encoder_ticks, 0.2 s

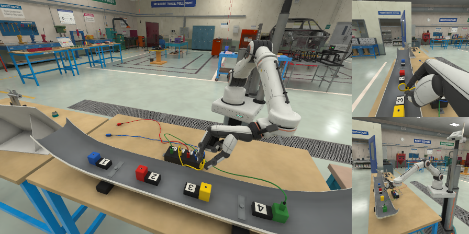R joints -32 49 71 -91 89 135, 798 185 161, 62 -17 -77, -2 -98 20, 0, tips 21 52 176, 24 81 178, 9 64 89, -14 61 79, -31 60 72. Torso joints 564. Base. Camera 1200 372 580, -68 -55 -48, -63 77 2
1682,2606,2857,1017,3060,3579,0,21,52,176,24,81,178,9,64,89,-14,61,79,-31,60,72,564,0,0,2048

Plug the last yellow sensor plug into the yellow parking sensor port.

1653,2642,2825,1028,3098,3653,0,26,70,170,26,65,172,9,64,89,-15,61,79,-31,60,72,564,0,0,2048
